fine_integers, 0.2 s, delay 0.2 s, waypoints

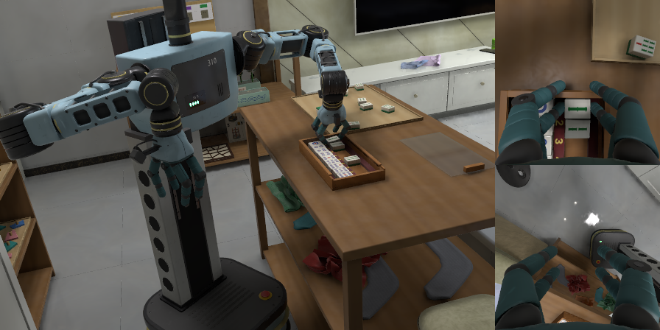R 373 -329 188, 0 0 -100, -100 -1 0, 56, tips 19 -36 131, 19 36 131, -19 36 131, -19 -36 131. L 277 363 42, -29 31 -91, 57 82 9, 33, tips 18 25 131, 19 -25 131, -19 -25 131, -19 26 131. Base. Camera 1112 -862 648, -64 64 -42, 74 67 -11
37288,-32921,18838,-22330,22018,-17,5575,1858,-3590,13082,1857,3605,13126,-1857,3576,13066,-1857,-3586,13118,27719,36315,4151,-7898,-26278,-2990,3331,1826,2464,13112,1857,-2487,13113,-1857,-2535,13112,-1857,2601,13117,0,0,0

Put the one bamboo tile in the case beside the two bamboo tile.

37296,-32841,18869,-22332,22018,-26,5510,1858,-3556,13128,1857,3535,13123,-1857,3607,13068,-1857,-3618,13120,27719,36315,4151,-7862,-26315,-3165,5069,1826,3564,13112,1857,-3587,13113,-1857,-2635,13012,-1857,2598,13017,-3,-16,-1
